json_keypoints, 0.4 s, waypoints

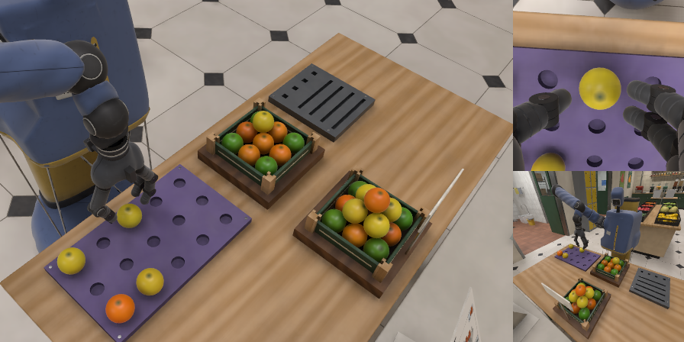R 530 -124 72, 1 0 -100, -13 99 -1, 57, tips 0 -41 176, 15 39 178, -15 39 178. Base. Camera 1122 -369 945, -43 47 -77, 67 74 8
{"arm": {"points": [529.0, -123.5, 192.0, 535.2, -162.3, 72.2, 525.0, -85.8, 71.8], "thumb": [0.0, -40.6, 176.4], "index": [15.2, 39.3, 178.0], "middle": [-15.2, 39.0, 178.2]}, "base": [0.0, 0.0, 0.000]}

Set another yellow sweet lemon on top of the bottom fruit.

{"arm": {"points": [528.6, -124.1, 149.4, 534.3, -162.7, 29.6, 524.7, -86.2, 29.3], "thumb": [0.0, -40.8, 176.4], "index": [15.2, 39.6, 178.0], "middle": [-15.2, 39.1, 178.2]}}
